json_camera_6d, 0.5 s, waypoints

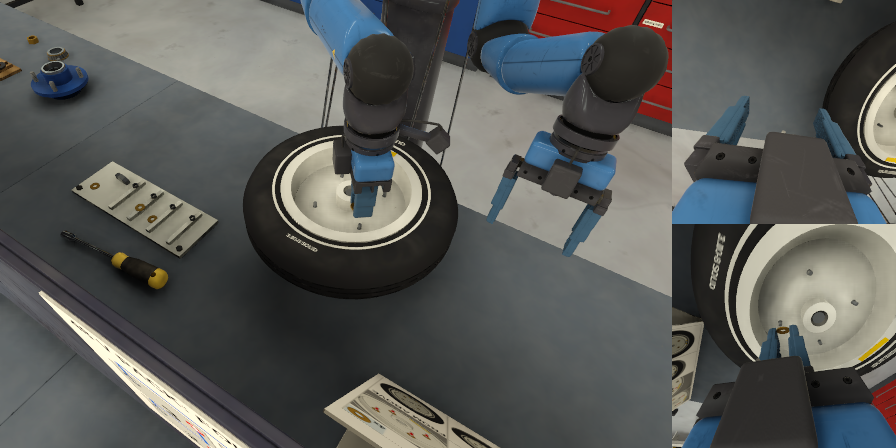R 39 -31 658, -4 63 78, -12 -78 62, 17. L 267 5 595, -16 78 61, -85 -42 32, 94. Base. Camera 638, 3 -63 -77
{"right": {"position": [0.039, -0.031, 0.658], "rotation": [-0.992, 0.070, -0.108, -0.122, -0.776, 0.619], "gripper": 0.017}, "left": {"position": [0.267, 0.005, 0.595], "rotation": [-0.505, 0.470, -0.724, -0.849, -0.422, 0.318], "gripper": 0.094}, "base": [0.000, 0.000, 0.000]}

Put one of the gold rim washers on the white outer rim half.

{"right": {"position": [0.048, -0.024, 0.662], "rotation": [-0.991, 0.086, -0.106, -0.133, -0.772, 0.621], "gripper": 0.000}, "left": {"position": [0.267, 0.005, 0.595], "rotation": [-0.505, 0.470, -0.724, -0.849, -0.422, 0.318], "gripper": 0.094}, "base": [0.000, 0.000, 0.000]}
